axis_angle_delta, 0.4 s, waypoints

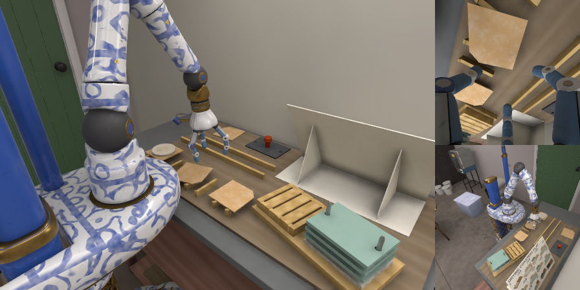R 382 22 894, 5 -10 -99, 100 5 4, 94, tips 0 -55 146, 48 27 147, -48 28 146. Base. Camera -169 -596 1360, 61 64 -47, 71 -71 -4

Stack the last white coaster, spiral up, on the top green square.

position: 1.0 15.0 -3.2; rotation: 0.08 -0.03 1.00 11.1; gripper: 9.5; thumb: 0.0 -0.1 0.0; index: 0.0 0.0 0.0; middle: 0.0 0.0 0.0
base: 0.0 0.0 0.0
